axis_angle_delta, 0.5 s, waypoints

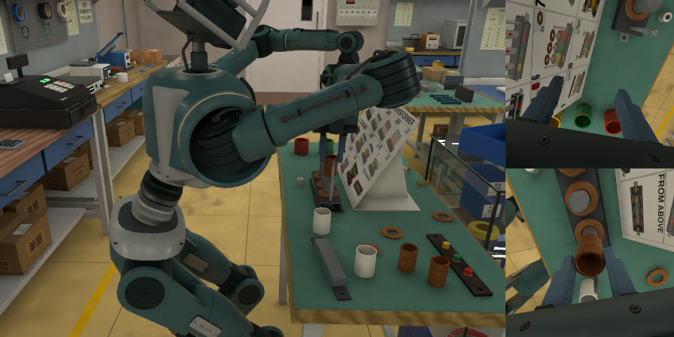R 363 -7 137, 0 0 -100, 97 -26 0, 34. L 491 198 197, 0 0 -100, -97 26 0, 62. Base. Camera -86 -971 525, 22 90 -37, 97 -24 0

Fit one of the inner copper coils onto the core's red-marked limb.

right position: -0.1 0.0 -4.6; rotation: 0.00 -0.92 0.40 0.1; gripper: 2.9
left position: 0.0 0.0 0.0
base: 0.0 0.0 0.0
